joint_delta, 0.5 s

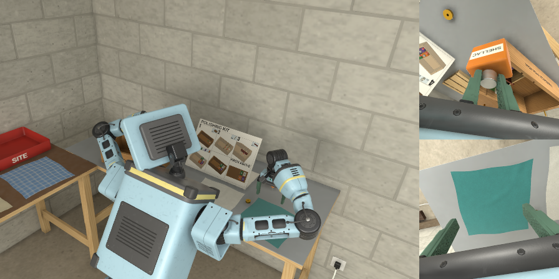R joints 145 66 -81 116 112 -112 55, 411 -329 193, 0 0 -100, 1 100 0, 110. L joints 157 62 -90 126 101 -109 98, 420 315 213, 28 21 -94, -60 80 0, 26. Torso joints 328. Base. Camera -798 -701 1137, 76 45 -48, 53 -84 6

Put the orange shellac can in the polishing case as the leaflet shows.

L513559463439456448531474
